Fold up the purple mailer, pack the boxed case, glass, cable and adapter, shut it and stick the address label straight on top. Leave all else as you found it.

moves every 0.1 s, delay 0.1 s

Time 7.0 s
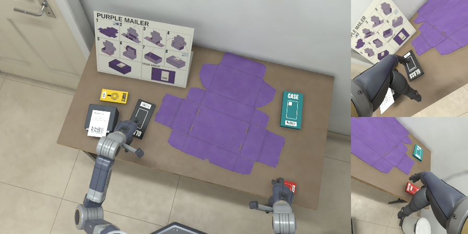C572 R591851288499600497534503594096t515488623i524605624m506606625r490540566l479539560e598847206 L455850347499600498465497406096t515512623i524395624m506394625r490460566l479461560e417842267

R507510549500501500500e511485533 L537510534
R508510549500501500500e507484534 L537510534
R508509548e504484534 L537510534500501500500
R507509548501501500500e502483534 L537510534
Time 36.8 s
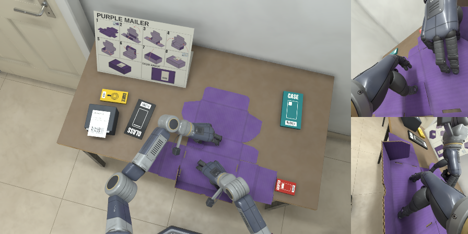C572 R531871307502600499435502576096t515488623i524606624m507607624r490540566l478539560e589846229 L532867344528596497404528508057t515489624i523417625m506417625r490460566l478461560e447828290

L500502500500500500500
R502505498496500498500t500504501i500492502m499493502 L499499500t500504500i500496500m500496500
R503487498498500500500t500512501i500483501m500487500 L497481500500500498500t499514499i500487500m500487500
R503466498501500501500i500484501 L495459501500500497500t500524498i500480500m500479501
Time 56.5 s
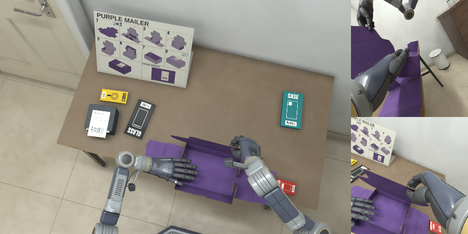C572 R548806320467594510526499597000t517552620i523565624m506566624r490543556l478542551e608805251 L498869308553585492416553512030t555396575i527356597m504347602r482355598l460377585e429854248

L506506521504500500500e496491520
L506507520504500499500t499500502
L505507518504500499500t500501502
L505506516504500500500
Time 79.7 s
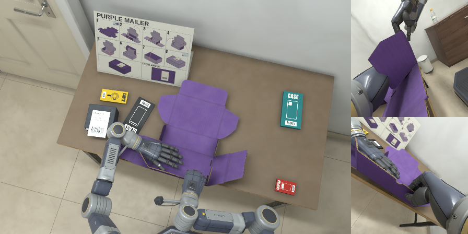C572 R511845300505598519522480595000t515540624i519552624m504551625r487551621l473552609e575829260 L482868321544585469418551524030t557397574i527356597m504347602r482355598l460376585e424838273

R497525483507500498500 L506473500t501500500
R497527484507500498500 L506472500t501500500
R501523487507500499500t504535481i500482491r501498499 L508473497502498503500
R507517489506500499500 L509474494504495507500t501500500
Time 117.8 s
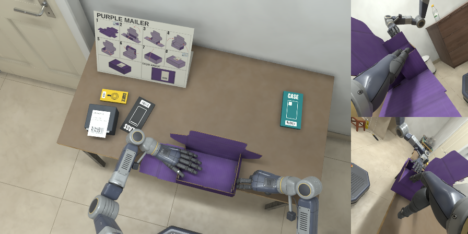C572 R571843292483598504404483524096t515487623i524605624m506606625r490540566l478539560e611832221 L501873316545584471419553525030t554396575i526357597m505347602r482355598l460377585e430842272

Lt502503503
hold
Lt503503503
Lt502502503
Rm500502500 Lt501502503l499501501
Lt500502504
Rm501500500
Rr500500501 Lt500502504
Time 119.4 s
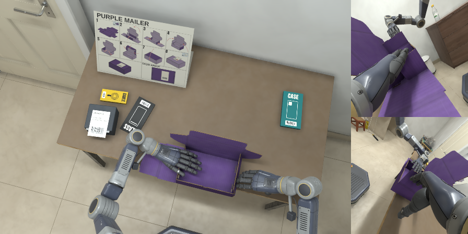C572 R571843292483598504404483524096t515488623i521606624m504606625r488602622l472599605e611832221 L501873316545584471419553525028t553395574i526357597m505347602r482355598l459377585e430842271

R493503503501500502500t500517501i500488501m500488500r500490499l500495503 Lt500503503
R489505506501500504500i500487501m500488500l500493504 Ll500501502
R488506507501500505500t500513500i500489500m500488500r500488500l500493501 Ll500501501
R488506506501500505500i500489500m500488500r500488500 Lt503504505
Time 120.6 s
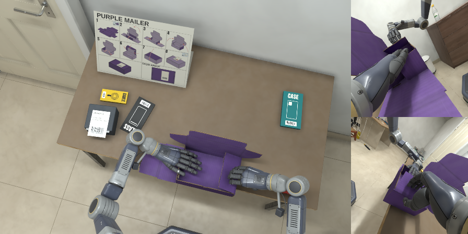C572 R559851298464593509410463522044t515521624i521578625m504581625r488583621l472585609e604840221 L501873316545584471419552525029t551395574i526357597m505347602r482355598l460378585e430842271

R493509504500500502500
R493509504500500502500i500504500
R495508504501500502500i499500500m500502501 Lt501502504
R496506503i500499500 Lt500502504l500501501
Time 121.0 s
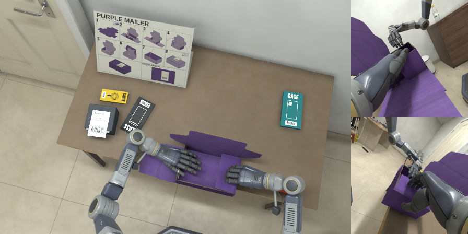C572 R556854300460591510412459522056t514511624i521584625m504581625r488583621l472585609e601842221 L501873316545584471419552525029t552395574i526357597m505347602r482355598l460378585e430842272

R498504501i500498500 Lt499502504
R499503500500500500500m500502501 Lt498502504
Lt498502504l499500501
Lt498502504
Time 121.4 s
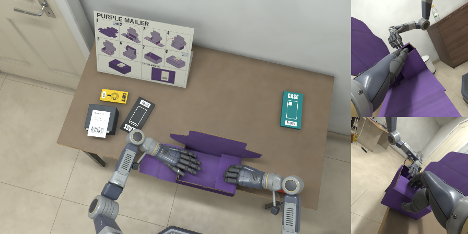C572 R555855301459590511412457521056t515511624i521583625m504582625r488583621l472585609e600843221 L501873316545584470419552525028t551395574i526357597m505347602r482355598l460378585e430842272

R499502500499500499500t500505500i500495500m500495500r500495500l500494500 L500511497t498502504l500501502
R497508501498500495500t500508500i500492500m500492500r500492500 L500510496497500502500l500503504
R495515502497500491500t501505500i500498500m500498500r500494500 L500508496496500503500
R496518501497500489500t501506499i500498499m500498499r500496500l500497500
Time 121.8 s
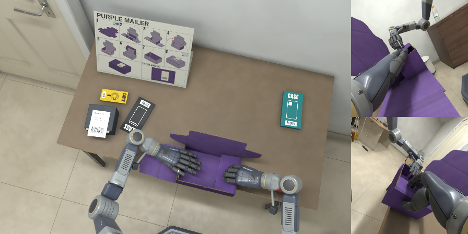C572 R554857301463592509410462522047t515516625i521577626m504579626r488578621l472579609e600842221 L501873316545584470419553524029t550395575i526357597m505347602r482355598l460376584e430842271

R497518501497500486500 Ll500504504
R499516500496500485500t500506499i500495499m500496499r500496500l500496500
R500513500496500486500r500499500e507491507
R500508500498500492500i500496500m500497500r500499500 Lt499500501
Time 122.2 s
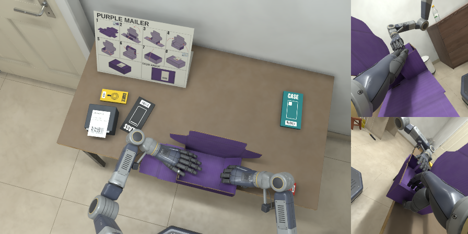C572 R554864301482598504405481523042t515520624i521576624m504577625r488575621l472576609e601841224 L501873316545584470418552524029t550396576i526357597m505347602r482355598l460378586e429842271

Rt500503500i500497500r500499500l500498500 L500509497
Rt500505499i500496500m500498500r500499500
Rt500507499i500495500m500497500l500498500 Lt498500501
Rt500508499i500495500m500497500r500499500 Lt499501501
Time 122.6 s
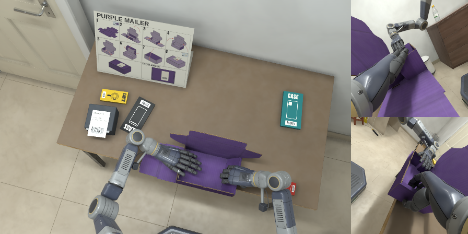C572 R554866301486599504404486524038t515522624i521574625m504575625r488574621l472573609e602839225 L501873316545584470418552524028t551395575i526357597m505347602r482355598l460378586e429842271

Rt500509499i500495500m500497500l500498500
Rt500510499i500494500m500497500r500499500 Lt499500501
Rt500511498i500493499m500496499r500499500l500498500
Rt501513497i500492498m500495499r500499500l500498500
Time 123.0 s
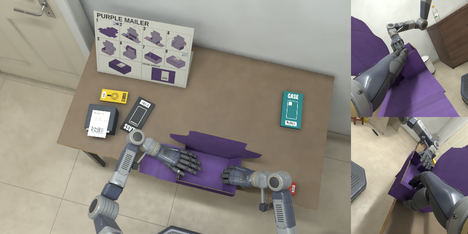C572 R555866301486599504404486524033t515524624i521571625m504572625r488573621l472571609e602839224 L501873316545584470418552524028t550395574i526357597m505347602r482355598l460378586e429842271

Rt501514497r500499500l500497500
R498500500500500500500t500511498i500496499m500498500 Lt500501501
Rt500508499i500498500m500500501
Rt500505499i500500501
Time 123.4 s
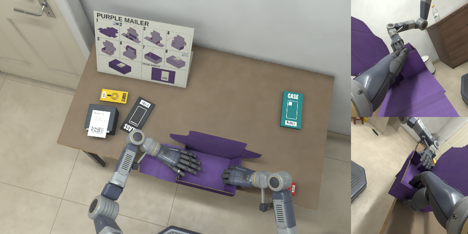C572 R555866301487599503404486524028t515526624i521568624m504569624r488572621l472569609e602839224 L501873316545584470418552524028t551395574i526357597m505347602r482355598l460378586e429842271

Rt500503500i500501501m500501501 Lt499501502
Rt500502500m500501500 Lt498501502l499501502
Rt500501500i500501500m500501500
Rt500501500 Lt498500502
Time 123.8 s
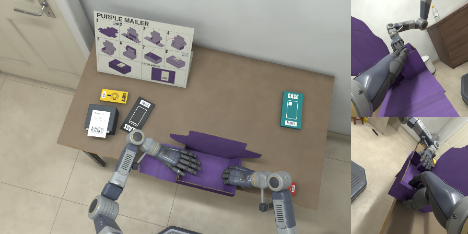C572 R555866301487599504404486524032t515523624i521570625m504570625r488572621l472568609e602839224 L501873316545584470418552524028t550395574i526357597m505347602r482355598l460376584e429842271

Rt500501500i500501500m500501500 Lt499500502
Rt500501500 Ll500504505
Lt500501501l500505505
Lt501501500l500505505
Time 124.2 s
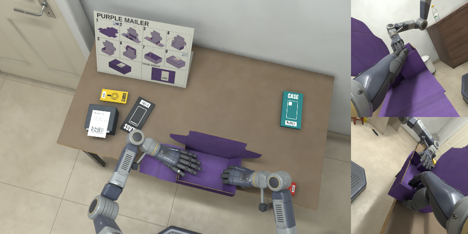C572 R554866301486599504404486524035t515522625i521571625m504572625r488572621l472568609e602839225 L501873316545584471419552525028t551395575i526357597m505347602r482355598l460376584e429842271

Lt502501500
L500506497t500501501l499501501
L500504497t499500502
Rt501502500 L500504497
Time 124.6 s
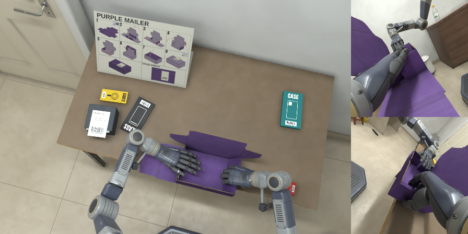C572 R554866301486599503404486524035t515522625i521571626m504572625r488572621l472568609e602839225 L501873316545584470418552524028t551395574i526357597m505347602r482355598l460378586e429842271

Lt498500501l500501501
Lt499500500
Ll500500501
Lt502501500
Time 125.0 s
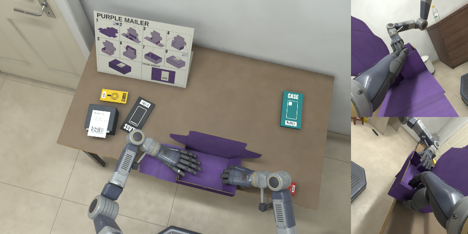C572 R554866301486599503404486524035t515521625i521571626m504572625r488572621l472568609e602839224 L501873316544584469418552524028t550395575i526357597m505347602r482355598l460378586e429842271

Rt500506499i499498500
R501501499500500499500t501518496i499492498m500496499r500499500 L500505498499501501500l500501501
R502501499499500498500t503531490i499484496m500492498r500497500 L500505499501501501500t499500500l501502503
R503501499499500498500t504537485i500480494m500489497r500496499
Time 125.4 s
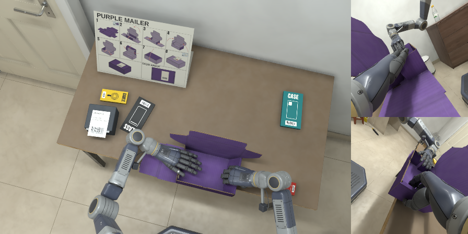C572 R555866301488599503404487524029t515526624i521569625m504570625r488571621l472568609e602839224 L501873316545584470419552526029t552395574i526357597m505347602r482355598l460376584e429842271

R501501499500500498500r500496499 Lt498500501l500502502
R501500499500500498500t502522490i500485495m500492498r500496499l501495500 L500504497t498500501l500501501
R501500499499500498500t502519492i499484495m500493499 Lt497500501l500501500
R502500498499500497500i499482494m500492498r500498500l500495500
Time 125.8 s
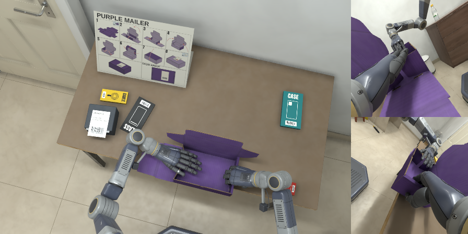C572 R556867300490600502403490524004t516542620i522561624m504562623r488566620l472566609e603839224 L501873316545585471418552526028t551395574i526357597m505347602r482355598l460378586e429842271

R503500498t502521490i498481492m500491497r500498500l500496500 L500503497499500501500
R503500499t502523489i498480492m501490496l500496500 Ll500501501
R502500499501500501500r500498500 Lt500500502l499500500
R502499499501500502500t503524488r500498500
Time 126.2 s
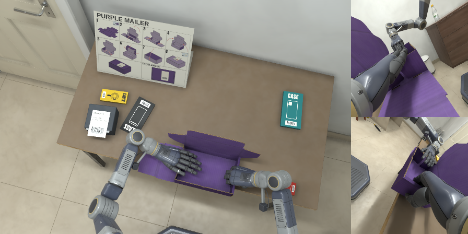C572 R557867300492600502403492524004t515541621i518559624m504560624r488564620l472562609e603838225 L501873316544585470418552525028t548394574i526357597m505347602r482355598l461378586e429842271

R501499499501500502500
R501499499500500502500 Lt500501501
R501499499500500502500t504525488i502480492m500490496r500498500l501497499 Lt499501501
R501499500501500502500 Lt500501501
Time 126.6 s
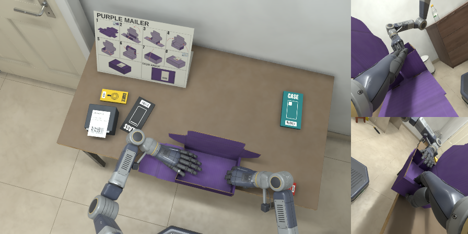C572 R558867300489599502403489524003t514541621i518559624m505560624r488562620l472561609e603839224 L501873316544585470418552525028t550394574i526357597m505347602r482355598l460378585e429842271

R501499500501501503500 Lt504502501
R501499499501501503500 Lt503502501
Rt504526487m500490495r500498500 Lt503502501
R501499500501500502500 Ll501500501
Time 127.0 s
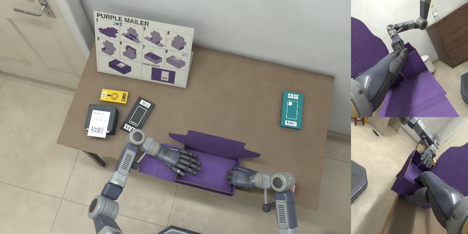C572 R558867300486599503404485524003t514541622i517558624m504559624r488561620l471561609e603840223 L501873316544585470418552525028t550394574i526357597m505347602r482355598l460378585e429842271

Lt502501502
R500499499501501501500 Lt501501502
R500499499501501501500t504525488m501489495r500497499 Ll500501501
Lt501501501l499500500
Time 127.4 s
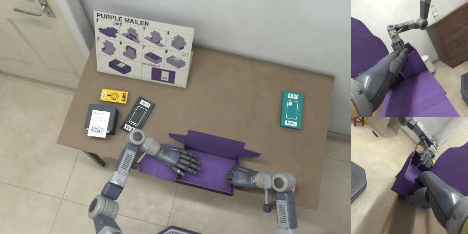C572 R558867300484599504404483523003t514541622i517558624m503559624r488561621l471561609e602840223 L501873316544585471418552525028t551395575i526357597m505347602r482355598l461377585e429842271

hold
R500500500499501500500t503523490i503484494m501490495l501498500 Lt501501501l499500500
R500502501493500499500t502518493i503487495m501491496r500498500
R500504502486499498500t502515495m501492496r500499500 Lt501501500
R500506502484498499500t501513495i500489495m501493496 L500504498l500501501
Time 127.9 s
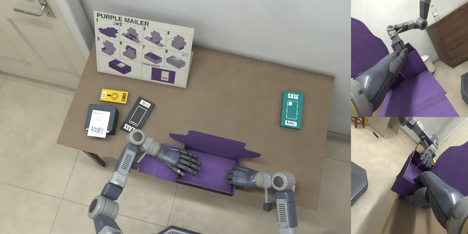C572 R558867300484599499404485524004t514540622i520558625m503559624r488560621l472561609e603839225 L501873316544585471418552525028t550395575i526357597m505347602r482355598l460377585e429842271

R500510502484498500500t500511496i500490496l499498500
R500513502485499501500t500511496i500491497m501494497l499499500 Lt502501501
R501516501487499502500t500510497i500492498m501495498l500499500 Lt501500501
R501515499491499502500i500493498l501498500 Lt500500501
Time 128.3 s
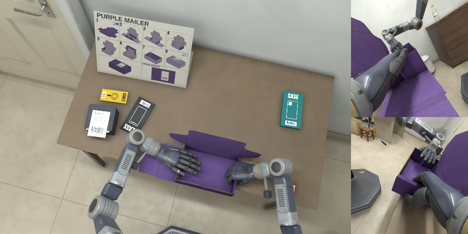C572 R557869301485596476403491524004t515539623i521558624m504558623r488559621l472559609e602833236 L501873316544585471418552525028t549395574i526357597m505347602r482355598l460377585e429842271

R501517498t502515494m500498500 Lt499500501
R501518498495501501500t502515494 Lt500501501l500501500
R501518498
R501519498493501502500
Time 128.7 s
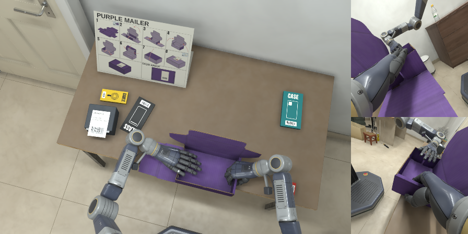C572 R557870301484595472403490523005t516538623i522557625m504558623r488559621l472558609e601832238 L501873315545585471418552525027t548394574i526357597m505347602r482355598l460377585e430842271

R501519498492501502500t501514495m500498500 Ll500499500
R501519498 Ll500499499
R501519497491502502500 Ll500500501
R501518497 Ll500501501
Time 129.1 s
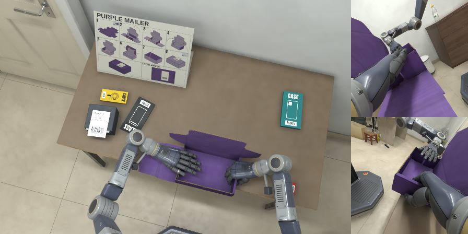C572 R557870301484595473403490521005t517538623i522557625m504558624r488559621l472557609e601832239 L501873315544585470418552525027t548394574i526357597m505347602r482355598l460377584e430842272

Lt502501502
hold
R501517497t500510496i499495498e498499503
R500512497493503501500t500503499i500498500m500499500 Lt502502501
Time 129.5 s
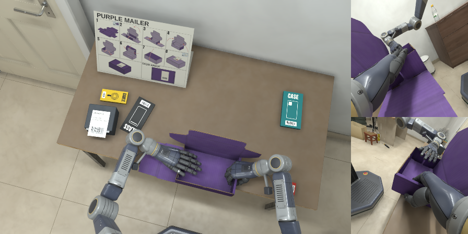C572 R557870301484595473403490521005t517538623i522557625m504557624r488559621l472557609e601832239 L501873315544585470418552525027t549394575i526357597m505347602r482355598l460377585e430842272

R500507497495503499500t500499500i500501500m500501500r500501500l500501500 Lt502502501
R499501497497502499500t500498500i500502500m500502500r500503500l500503500 Lt504502501
R498494497500502498500t500497500i500503500m500504500r500504500l500504500
R498478498505501496500t500496500i500504500m500505500r500505500l500505500
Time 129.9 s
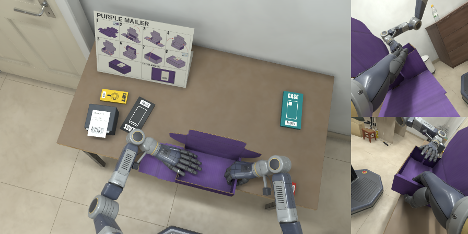C572 R557870301486596474403492523008t517536623i522559625m504559624r488560621l472558609e602832237 L501873316544585470418552525028t550395574i526357597m505347602r482355598l460377585e430842271

R498463499511501494500t499487501i500513501m500513501r500511501l501516500 L499501497
R498458499514501492500t499483501i500516500m500516501r500512501l500517500 L497491497500499501500
R496460501514501493500t498486501r500512501l500514500e511488498 L493479498500497500500t499501501
R485472508510500496500t499492500r500507500l500507500 L479475501500493500500t502500500
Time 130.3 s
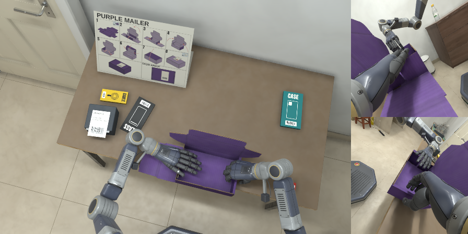C572 R557855302496600492403498524037t516522624i522573625m504574625r488573622l472575610e606830234 L501870316544585471418551525029t553396575i526357597m505347602r482355598l460377585e429842271

R473487514506500498500t499496500l501503500 L464478502501488500500t503500499
R465498518i499501500 L456482502502486500500e479506474
R465507519 L455483501502486501500e480504474
R477524512 L456485498503487503500t501500500e484503476
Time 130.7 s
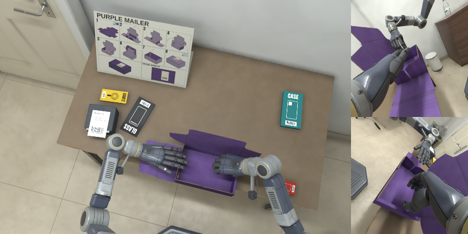C572 R545850309499600500403499524046t515516624i521577625m504577625r487578622l473580610e604826241 L485860317548586482414551510030t556396574i526357597m505347602r482355598l460377585e421845262

R490538504501500501500 L456486495504489504500
R498542500 L457487492504491506500t499500500
R501539498 L457488492504491507500t497499500
R501530499e496509493 L456489492505491507500
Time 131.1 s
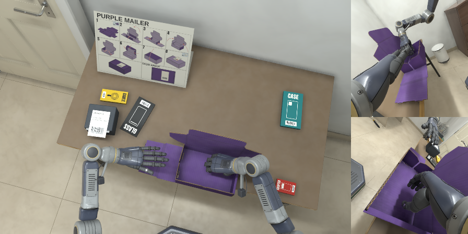C572 R540866312499600500403498524047t515516624i521577625m504577625r487578622l473580610e599831241 L465855315544590495410544498030t557397574i526357597m505347602r482355598l460377585e415846251

R500520499500500500500 L458489493504491506500t496499500
R500509499 L475493495502495504500t501500500
L493498498
hold
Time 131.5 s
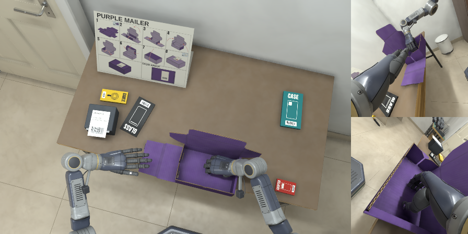C572 R540871311499600501403499524047t514515624i521577625m504577625r487578622l473580610e598834240 L450851313538593504408538490029t554396574i526357597m505347602r482355598l460377585e412846244

hold
Rt500501501
hold
Rt500502501 L501499500
L502499500
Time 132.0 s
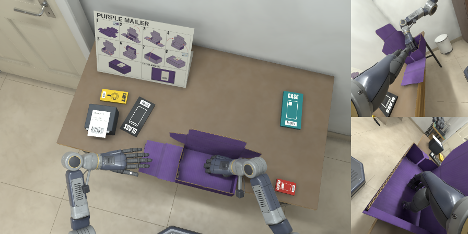C572 R540871312500600500403499524047t515515624i521577625m504577625r487578622l473580610e598834240 L450851313537593504408538491029t555396574i526357597m505347602r482355598l460377585e412846244

hold
R501507498
Rt499501500
hold
Lt503502501i500501502
Lt517517510i500509510m500506506r500509508l500501501
Rt499501501 Lt522545529i499521519m501520516r502545523l502519514
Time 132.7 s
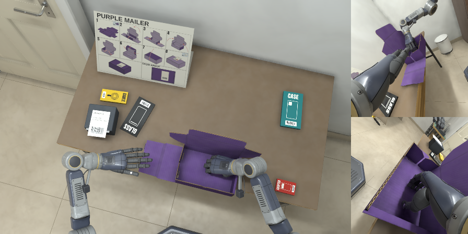C572 R540871312500600500403500524046t516516624i521577625m504577625r487578622l473580610e598833240 L450851313537593504408538491030t556396575i526357597m505347602r482355598l460377585e412846245

Lt503574543i498528522m501537521r505589506l511562514
Rt498501501 Lt461590541i498526517m501538516r507592463l518579485
Lt444574524i498518510m501524508r506558451l514559462
Lt455544506m501512502l511523461
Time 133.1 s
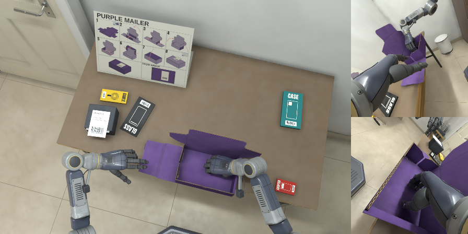C572 R540871312500600500403500524046t515516625i521577625m504577625r487578622l473580610e598833240 L450851313537593504408538491068t565466618i525384620m506381623r487444606l468439599e412846245

Lt479521497r501502490l505502483
Lt489508497r500500494l502500495
L492506497500497500500l501500498e499502492
Rt498501499 L478519491500493500500r500499496e503508479
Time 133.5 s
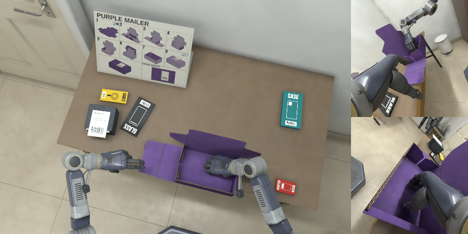C572 R540871312500600500403500524046t515516625i521577625m504577625r487578622l473580610e598833240 L450851313537593504408538491096t519511624i523395625m507393625r490461570l479461562e412846245

L473531489501493497500
L479539492502496491500
L485544495502499487500
L488546497502500486500
